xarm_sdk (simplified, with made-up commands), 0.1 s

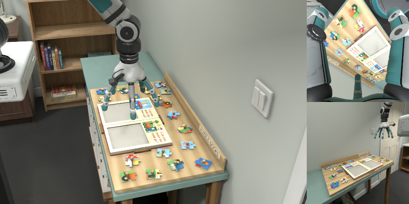R 500 -97 311, 0 0 -100, 0 100 0, 158, tips 0 -90 147, 85 -28 147, 53 73 147, -53 73 147, -85 -28 147. Base. Camera 411 -1073 911, 14 84 -53, 99 -16 1
arm.set_servo_cartesian([499.5, -96.5, 310.6, -180.0, -0.2, 180.0])
arm.set_gripper_position(850)
arm.move_thumb(0.0, -89.8, 146.7)
arm.move_index(85.5, -27.9, 146.7)
arm.move_middle(52.8, 72.7, 146.7)
arm.move_ring(-52.8, 72.7, 146.7)
arm.move_little(-85.5, -27.9, 146.7)
base.move(0.0, 0.0, 0.0)

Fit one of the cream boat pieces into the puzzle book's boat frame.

arm.set_servo_cartesian([499.1, -95.1, 310.9, -180.0, -0.1, 180.0])
base.move(23.7, 47.1, 2.8)
